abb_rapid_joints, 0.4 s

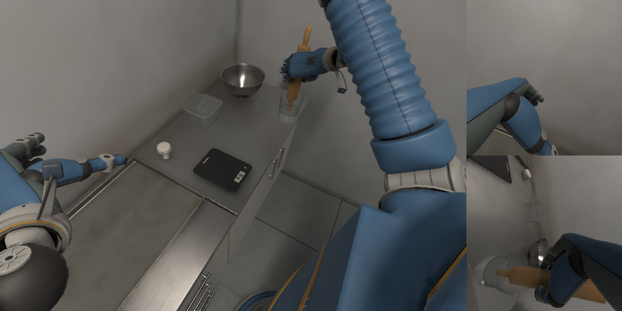R joints 133 19 -68 110 -60 64 -3, 477 -897 237, 26 -65 -71, 93 37 0, 48, tips 26 36 198, 37 109 200, 7 111 200, -22 105 194. L joints 137 38 50 126 28 40 -8, 700 14 444, 37 -79 -49, -92 -37 -11, 154, tips 26 17 196, 37 -167 199, 7 -168 200, -22 -169 194. Torso joints 324. Camera 246 127 828, 31 -57 -76, -86 -51 3
T_ROB_R: MoveAbsJ [133.0,19.1,-68.0,109.7,-60.4,64.3,-3.5], vmax, fine, tool0;
T_ROB_R: g_MoveTo 47.7;
T_ROB_R: Set_thumb [26.2,36.3,198.0];
T_ROB_R: Set_index [36.6,109.1,199.6];
T_ROB_R: Set_middle [7.4,110.7,199.6];
T_ROB_R: Set_ring [-21.9,104.7,193.5];
T_ROB_L: MoveAbsJ [137.0,38.0,50.1,125.8,27.9,40.5,-8.1], vmax, fine, tool0;
T_ROB_L: g_MoveTo 153.6;
T_ROB_L: Set_thumb [26.4,17.3,196.4];
T_ROB_L: Set_index [37.1,-167.0,198.5];
T_ROB_L: Set_middle [7.0,-167.6,199.6];
T_ROB_L: Set_ring [-22.1,-168.6,193.6];
Set_torso [323.7];

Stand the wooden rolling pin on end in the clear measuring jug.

T_ROB_R: MoveAbsJ [130.7,22.0,-66.0,107.3,-60.2,64.0,-3.3], vmax, fine, tool0;
T_ROB_R: g_MoveTo 32.7;
T_ROB_R: Set_thumb [24.8,70.3,189.0];
T_ROB_R: Set_index [36.9,90.1,195.2];
T_ROB_R: Set_middle [7.1,99.7,196.3];
T_ROB_R: Set_ring [-21.7,101.6,192.6];
T_ROB_L: MoveAbsJ [137.0,38.1,50.0,125.8,27.8,40.4,-8.1], vmax, fine, tool0;
